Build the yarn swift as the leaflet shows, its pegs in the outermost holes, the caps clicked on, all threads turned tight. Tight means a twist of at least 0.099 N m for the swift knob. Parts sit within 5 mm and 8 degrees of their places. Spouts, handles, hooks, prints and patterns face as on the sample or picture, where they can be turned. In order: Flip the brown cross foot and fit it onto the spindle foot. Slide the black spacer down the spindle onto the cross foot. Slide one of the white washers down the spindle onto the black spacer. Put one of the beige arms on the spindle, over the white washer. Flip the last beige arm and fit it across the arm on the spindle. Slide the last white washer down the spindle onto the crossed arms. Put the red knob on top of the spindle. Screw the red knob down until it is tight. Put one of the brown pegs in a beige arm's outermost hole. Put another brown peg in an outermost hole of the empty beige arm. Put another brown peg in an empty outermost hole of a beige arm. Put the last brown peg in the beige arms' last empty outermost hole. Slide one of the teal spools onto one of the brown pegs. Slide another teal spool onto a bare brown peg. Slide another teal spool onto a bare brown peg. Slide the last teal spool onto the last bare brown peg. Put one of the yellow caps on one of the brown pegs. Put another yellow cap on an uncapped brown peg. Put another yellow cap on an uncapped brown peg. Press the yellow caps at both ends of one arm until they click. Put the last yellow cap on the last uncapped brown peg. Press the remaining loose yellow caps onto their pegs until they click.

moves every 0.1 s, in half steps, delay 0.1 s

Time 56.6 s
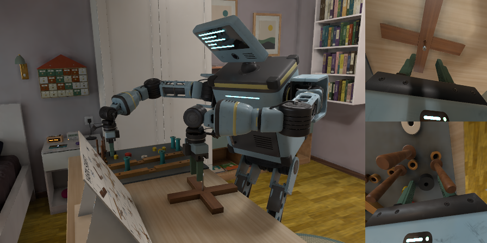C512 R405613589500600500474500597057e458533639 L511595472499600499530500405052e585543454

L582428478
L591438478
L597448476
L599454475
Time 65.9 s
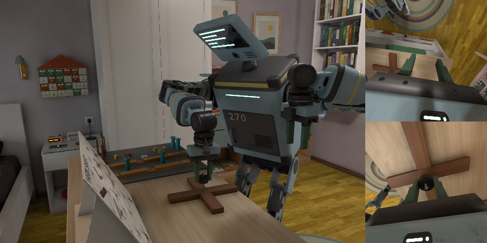C512 R517602476500600501403500474035e488530545 L587565453499600499531500405052e662532448

R500510500
R500510500
R500512500
R500512500
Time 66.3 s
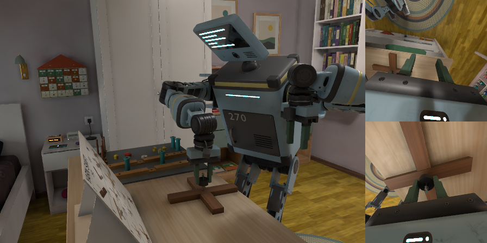C512 R517604476500600501403500474035e488531545 L587565453499600499531500405052e662532448

R502510501
R500510500
R500512500
R500512500
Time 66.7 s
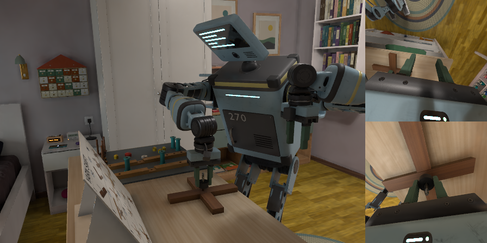C512 R517607476500600501403500474035e488533544 L587565453499600499531500405052e662532448

R500510500
R500510500
R500510500
R500510500
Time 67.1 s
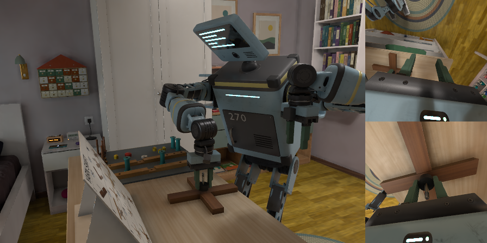C512 R517609476500600501403500474035e488534544 L587565453499600499531500405052e662532448

R500510500
R500508500
hold
hold
R500500500
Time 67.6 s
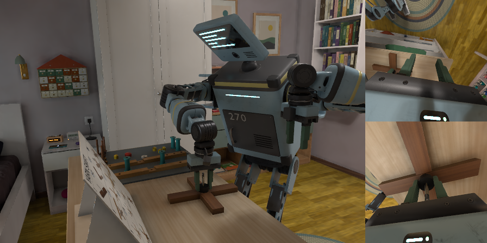C512 R517610476500600501403500474035e488535544 L587565453499600499531500405052e662532448

hold
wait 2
R500500500500500500515
hold
hold
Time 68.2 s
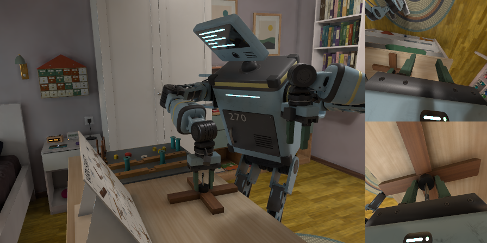C512 R517610476500600501403500474050e488535544 L587565453499600499531500405052e662532448

hold
R499492502
R496470505
R489450515
R474438539
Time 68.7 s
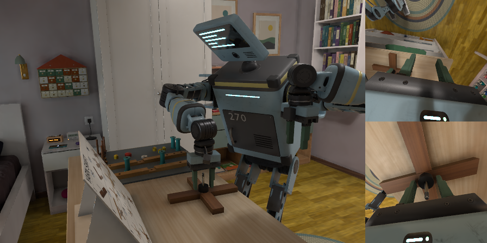C512 R517608476500600501403500474050e487533545 L587565452499600500531500405052e662532448

R458442562
R446456579
R441476585
R440488587
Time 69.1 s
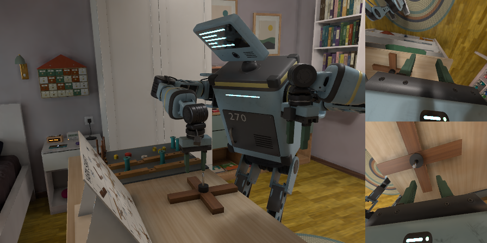C512 R509596488500600500403500474050e476524556 L587565453499600500531500405052e662532448

R440494589
R440496589e453484589
R440494589501498498500
R440494589
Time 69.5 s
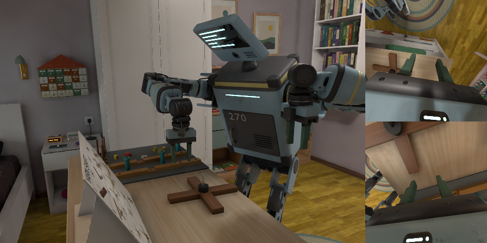C512 R495594507500600500403500474050e464521575 L587565453499600500531500405052e662531448

R441498590
R440494587
R440494587
R440496589e489504601
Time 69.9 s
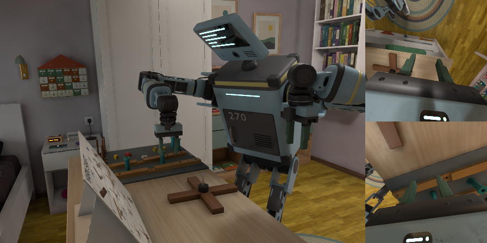C512 R482593526500600500404500473050e457521597 L587565453499600500531500405052e662531448

R442496588e496506599
R442494588e503510600
R440492587e509512601
R440496589e516516600
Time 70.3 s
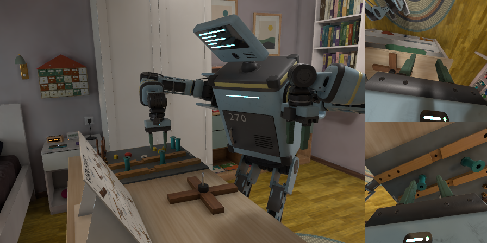C512 R469591545500600500404500473050e455523620 L587565453499600500531500405052e662532448

R441502590503498499500
R440510587
R445528583
R454552567
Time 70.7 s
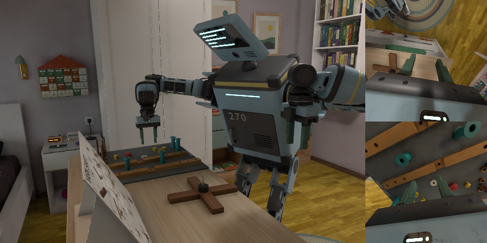C512 R456592565500600500404500472050e460527641 L587565453499600500531500405052e662531448

R467568549500500500500
R481562527
R493546510
R499524502
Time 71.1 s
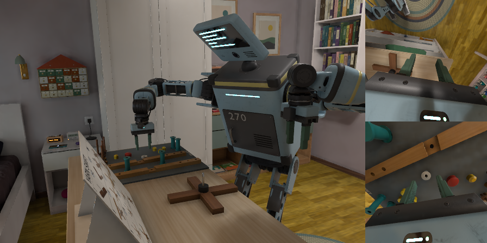C512 R448604576500600500404500472050e463533650 L587565453499600499531500405052e662531448

hold
hold
hold
hold
R500514500
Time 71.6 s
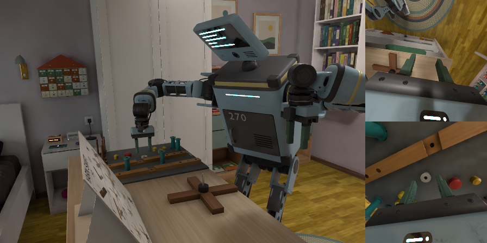C512 R448607576500600500404500472050e463534649 L587565453499600499531500405052e662531448

R501528503
R501532503
R502524501
R502514501
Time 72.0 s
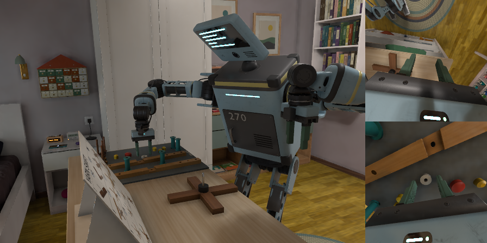C512 R448612576500600500404500472050e463535649 L587565453499600499531500405052e662531448

hold
R500500500
hold
R500500500500500500471
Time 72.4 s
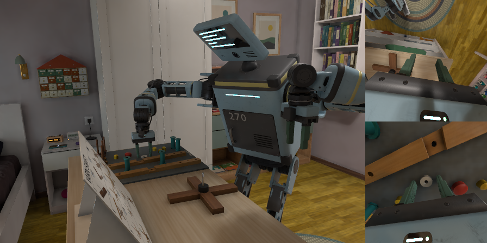C512 R449614576500600500404500472050e462535649 L587565453499600499531500405052e662531448

hold
hold
hold
R501496498
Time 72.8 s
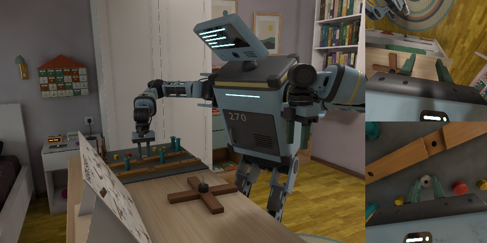C512 R449614576500600500404500472028e462535649 L587565453499600499531500405052e662531448

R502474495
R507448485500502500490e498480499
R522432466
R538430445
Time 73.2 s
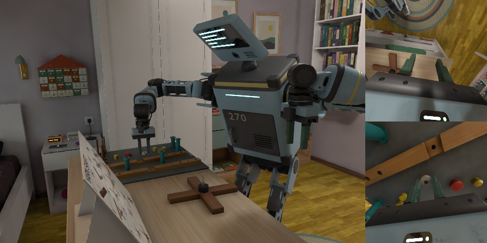C512 R450606574500600500404500473028e462534648 L587565453500600499531500405052e662532448

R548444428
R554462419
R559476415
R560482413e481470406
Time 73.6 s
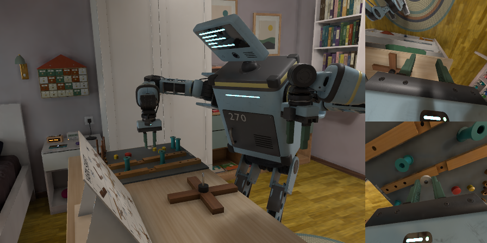C512 R461595558500600500404500473029e458528636 L587565453499600499531500405052e662532448

R560484413e488472402
R560484413e494474403
R561486414e501482397
R560482411497500501500e507478398
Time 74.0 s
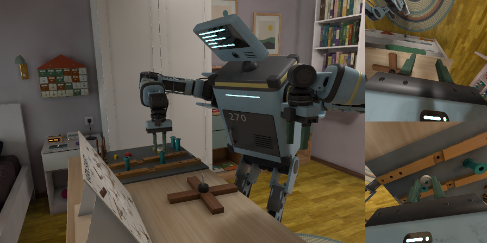C512 R474592539500600501404501473028e455522615 L587565453500600499531500405052e662532448

R560484411
R560482411
R561484409
R560486411
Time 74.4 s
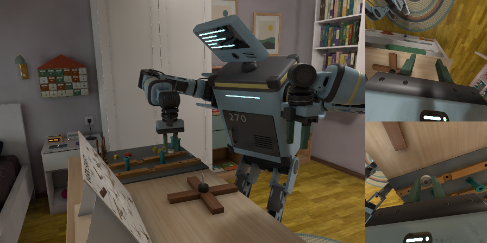C512 R488588520500600500404500473028e458518593 L587565453499600499531500405052e661532448

R560484413
R562482412499500502500e548486410
R562486412
R560490411
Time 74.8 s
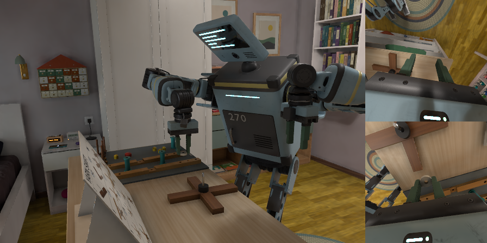C512 R501584501500600500404500473028e467517572 L587565453500600499531500405052e662532448

R559506415
R554518419
R537532447
R518538475
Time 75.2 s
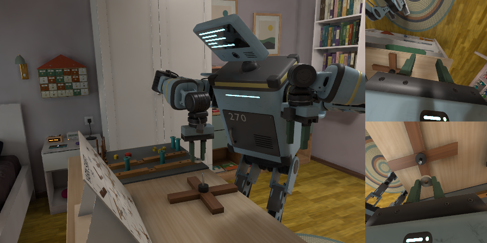C512 R514587484500600501404500473028e480519554 L587565452500600499531500405052e662532448

R503526493
hold
hold
hold
hold
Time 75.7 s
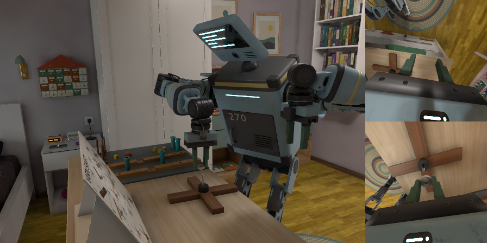C512 R515591482500600500404500473028e482523550 L587565453499600499531500405052e662532448

hold
R505502485
R510504469
R511504470
R509504480
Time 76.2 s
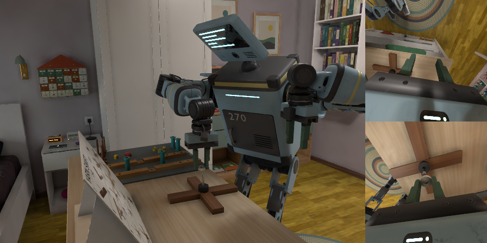C512 R516591479500600500404500473028e485524548 L587565453499600499531500405052e662532448

R504506491
R500506500
R499508502
R499510502
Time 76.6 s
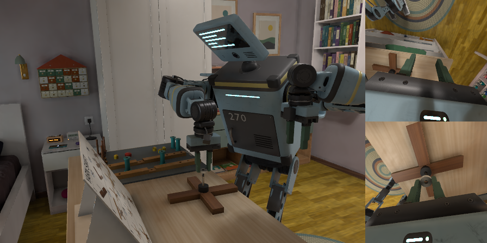C512 R517593476500600500404500473028e487525546 L587565453499600499531500405052e662532448

R499512502
R500510500
R500506500
hold
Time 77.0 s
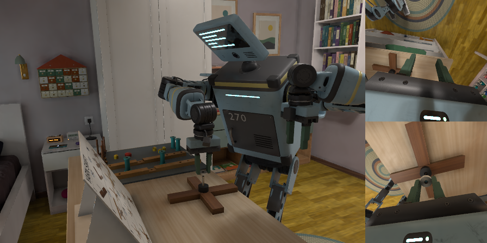C512 R517595476500600500404500473028e487526546 L587565453499600499531500405052e662532448

hold
R500502500
R501506498
R499508497
R500508500
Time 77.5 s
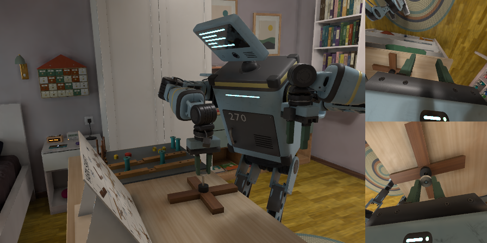C512 R517596476500600500404500473028e487526546 L587565453499600499531500405052e662532448

R501506503
R501506503
R499504502
R498504499
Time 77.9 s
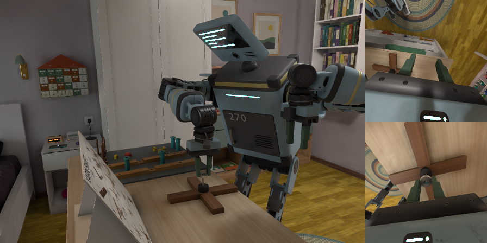C512 R517597476500600500404500473028e487527546 L587565453499600499531500405052e662532448

R498506499
R498508499
R501506498
R503508499
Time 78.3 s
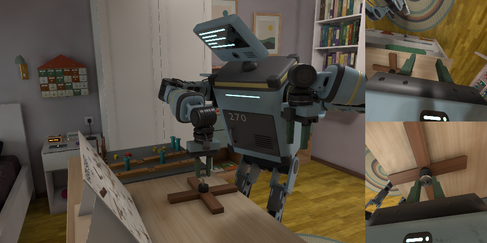C512 R517598476500600500404500473028e487528546 L587565453500600500531500405052e662532448

R502510501
R500510500
R500510500
R500512500
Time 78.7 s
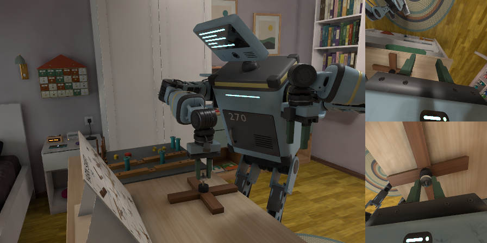C512 R517600476500600500404500473028e487529545 L587565453499600499531500405052e662532448

R500512500
R500510500
R500510500
R500510500
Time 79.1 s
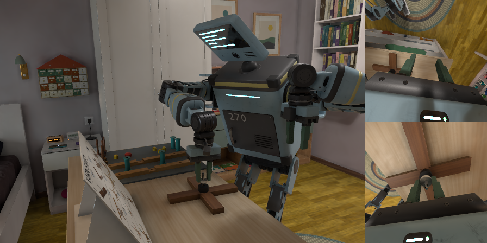C512 R517602476500600500404500473028e487530545 L587565453499600499531500405052e662532448

R500510500
R500510500
R500512500
R500510500
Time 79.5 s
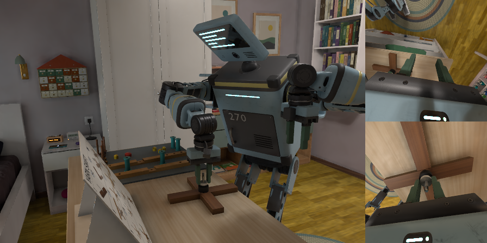C512 R517604476500600500404500473028e487531545 L587565453499600499531500405052e662532448

R500510500e503498499
hold
hold
hold
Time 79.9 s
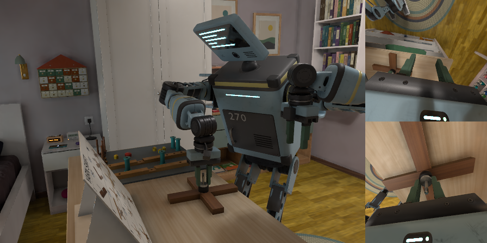C512 R517606476500600500404500473028e488531545 L587565453499600499531500405052e662532448

hold
R500500500
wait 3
R500500500500500500524
hold
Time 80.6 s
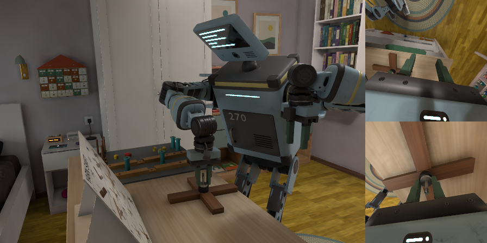C512 R517606476500600500404500473028e488531545 L587565453499600499531500405052e662532448

hold
hold
hold
R497482501
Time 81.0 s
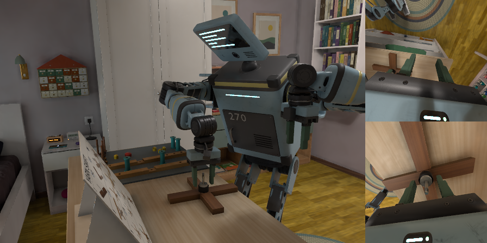C512 R517606476500600500404500473052e488531545 L587565453499600499531500405052e662532448

R496458505500498500500
R483434514500490500500
R469422525500480500500
R449434539500464500500
